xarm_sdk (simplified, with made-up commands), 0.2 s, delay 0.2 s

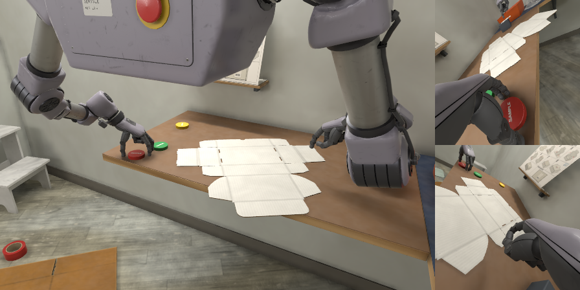R 527 -215 936, 0 0 -100, 58 81 1, 0, tips 33 78 94, 26 110 121, 5 41 64, -11 37 59, -27 36 54. L 385 454 835, 0 0 -100, -62 79 0, 81, tips 15 2 124, 25 -94 125, 5 -94 125, -11 -40 65, -27 -38 59. Base. Camera -383 -290 1350, 81 42 -42, 46 -89 2
right.set_servo_cartesian([527.0, -214.5, 936.1, 179.7, 0.0, 144.2])
right.set_gripper_position(0)
right.move_thumb(33.1, 77.8, 94.4)
right.move_index(26.4, 109.9, 121.1)
right.move_middle(5.0, 40.6, 64.4)
right.move_ring(-11.2, 37.4, 58.6)
right.move_little(-26.9, 36.4, 54.3)
left.set_servo_cartesian([385.5, 454.0, 835.2, -180.0, 0.0, -142.0])
left.set_gripper_position(716)
left.move_thumb(14.9, 1.6, 124.4)
left.move_index(24.8, -94.2, 125.5)
left.move_middle(5.0, -94.4, 125.5)
left.move_ring(-11.4, -40.5, 64.8)
left.move_little(-27.1, -37.9, 59.0)
base.move(0.0, 0.0, 0.0)

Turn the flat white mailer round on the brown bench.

right.move_index(26.4, 109.8, 121.1)
right.move_middle(5.0, 40.6, 64.3)
right.move_ring(-11.1, 37.8, 58.2)
right.move_little(-26.6, 36.5, 54.2)
left.set_servo_cartesian([397.6, 447.5, 871.1, -180.0, 0.0, -142.0])
left.set_gripper_position(714)
left.move_thumb(15.1, 1.1, 124.5)
left.move_index(25.0, -94.4, 125.5)
left.move_middle(5.0, -94.6, 125.5)
left.move_ring(-11.6, -40.5, 65.2)
left.move_little(-27.3, -37.9, 58.6)
